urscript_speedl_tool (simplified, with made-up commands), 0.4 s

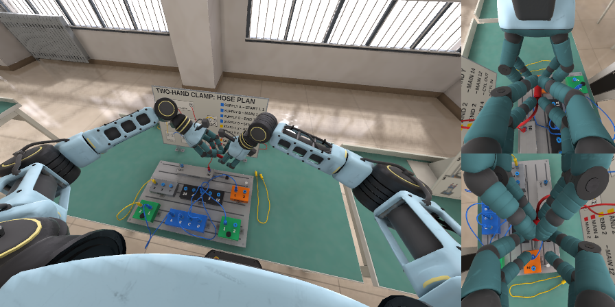R -16 493 339, -48 87 14, 27 0 96, 23, tips 19 -20 131, 19 19 131, -19 18 131, -19 -18 131. L -52 461 347, 69 70 -20, -28 0 -96, 0, tips 18 5 132, 19 -6 133, -19 -9 133, -19 8 133. Base. Camera 766, 0 81 59, 100 0 0

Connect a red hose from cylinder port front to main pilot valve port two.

right: speedl(in_tool([-0.102, 0.002, -0.056, -0.01, 0.24, 0.02]), a=5)
right: rq_move(205)
right: set_thumb([0.000, 0.000, 0.000])
right: set_index([0.000, 0.000, 0.000])
right: set_middle([0.000, 0.003, 0.002])
right: set_ring([0.000, -0.002, 0.001])
left: speedl(in_tool([-0.004, 0.004, 0.004, -0.03, -0.03, 0.03]), a=5)
left: rq_move(255)
left: set_thumb([0.000, -0.008, -0.006])
left: set_index([0.000, 0.013, -0.010])
left: set_middle([0.000, 0.013, -0.010])
left: set_ring([0.000, -0.013, -0.010])
set_base([0.000, 0.000, 0.000])
